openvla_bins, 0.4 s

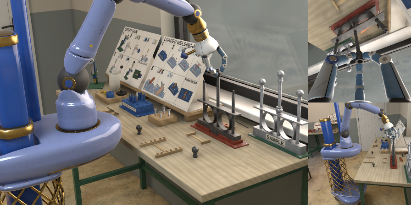R 243 -124 1759, 42 80 43, 38 -58 72, 20, tips 0 -18 146, 15 8 146, -16 9 146. Base. Camera 710, -5 -95 -31

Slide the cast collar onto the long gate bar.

127 130 128 125 126 133 9 128 128 128 128 128 128 128 128 128 128 128 128
